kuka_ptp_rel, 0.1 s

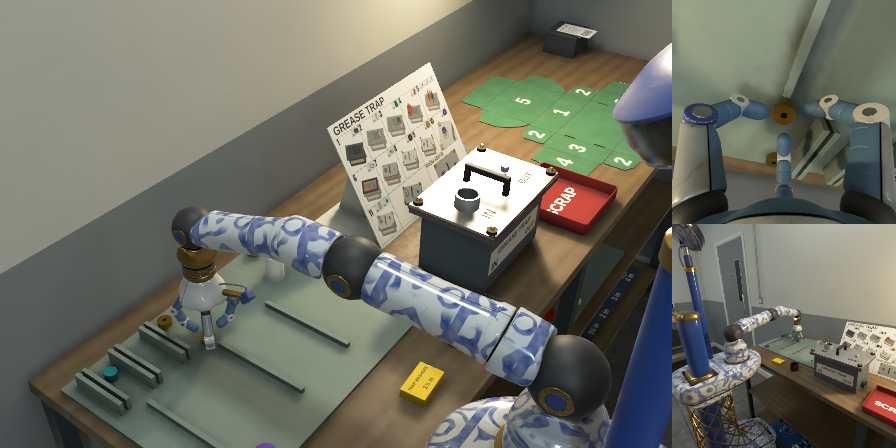R joints -7 75 -5 30 5 75 -76, 713 70 33, 0 0 -100, 17 99 0, 40, tips 0 -28 133, 25 14 133, -25 14 132. Torso joints 578. Base. Camera -132 759 1057, 50 -64 -59, -79 -61 -1

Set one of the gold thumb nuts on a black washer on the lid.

PTP_REL {A1 0.02, A2 0.37, A3 0.00, A4 -0.64, A5 0.00, A6 0.26, A7 0.03}
GRIP(40.2)
